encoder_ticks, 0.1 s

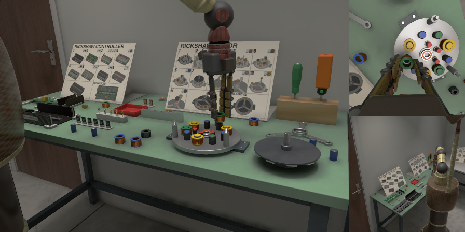R joints 92 66 20 44 -1 49 62, 1 -780 86, -1 0 -100, -44 90 0, 32. Torso joints 408. Base. Camera -817 -548 361, 94 -11 -32, -13 -99 -5
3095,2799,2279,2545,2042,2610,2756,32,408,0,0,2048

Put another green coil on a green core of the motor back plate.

3095,2803,2279,2543,2042,2609,2756,24,408,0,0,2048
